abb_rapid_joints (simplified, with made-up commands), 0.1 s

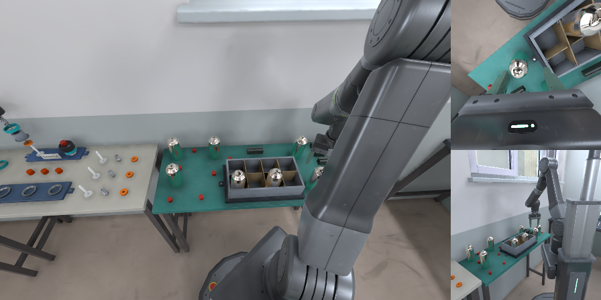R joints -32 32 103 1 45 9, 435 159 164, -1 0 -100, -38 92 1, 74. Torso joints 487. Base. Camera -118 60 745, 43 50 -75, 76 -65 0
MoveAbsJ [-31.9,31.8,103.3,0.5,45.2,9.2], v10, fine, tool0;
g_MoveTo 73.6;
Set_torso [486.5];
Set_base [0.0,0.0,0.0];

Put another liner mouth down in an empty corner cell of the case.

MoveAbsJ [-29.1,33.1,101.4,0.0,45.7,6.6], v200, fine, tool0;
Set_base [0.0,-0.1,0.0];
